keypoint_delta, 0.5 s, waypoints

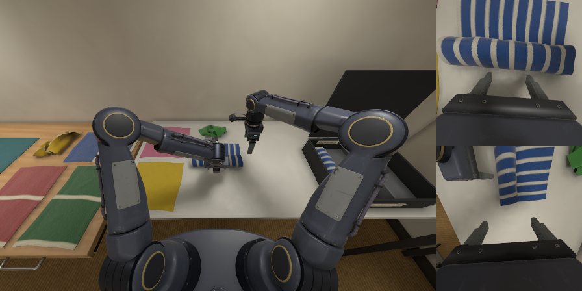R 143 514 465, 0 100 0, 0 0 100, 95. L -8 641 412, 0 94 34, 100 0 0, 75. Base. Head 0 49. Camera 686, 0 75 66, 100 0 0

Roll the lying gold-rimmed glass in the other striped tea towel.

R500500501500501498501501498 L500490525 B500500500 E499500
